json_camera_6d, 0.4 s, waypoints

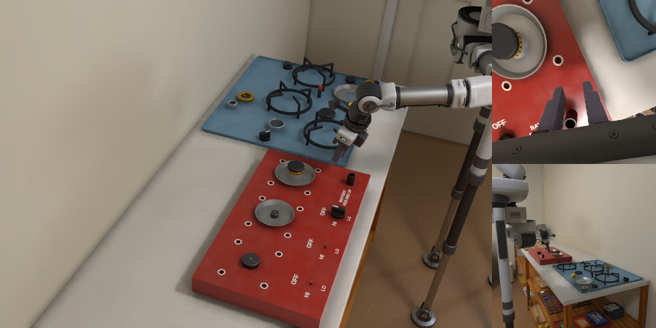R 268 -25 1723, -24 67 70, 56 -50 66, 26. Base. Camera 1164, 4 -78 -62
{"arm": {"position": [0.268, -0.025, 1.723], "rotation": [-0.796, -0.551, 0.251, 0.556, -0.501, 0.663], "gripper": 0.026}, "base": [0.000, 0.000, 0.000]}

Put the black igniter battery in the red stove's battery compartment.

{"arm": {"position": [0.270, -0.119, 1.846], "rotation": [-0.680, -0.590, 0.436, 0.718, -0.417, 0.557], "gripper": 0.026}, "base": [0.000, 0.000, 0.000]}
